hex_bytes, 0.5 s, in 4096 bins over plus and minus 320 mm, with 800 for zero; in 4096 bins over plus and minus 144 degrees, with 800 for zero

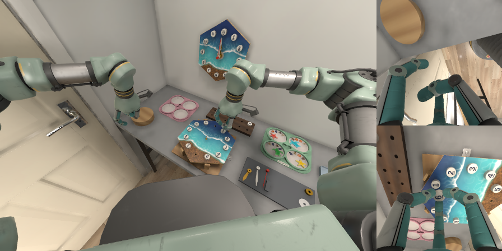R 169 438 383, 1 100 1, -86 1 -51, 17, tips 0 -17 146, 14 8 146, -15 8 146. L -248 409 383, -18 98 7, 91 19 -36, 46, tips 0 -29 102, 28 -16 147, -28 -16 147. Base. Camera 560, 0 76 65, 100 0 0

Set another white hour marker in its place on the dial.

890B3F84B80380187CFB28008008008008008008008008007FE7FE801800800800AD7800800800800800800800800800800800800
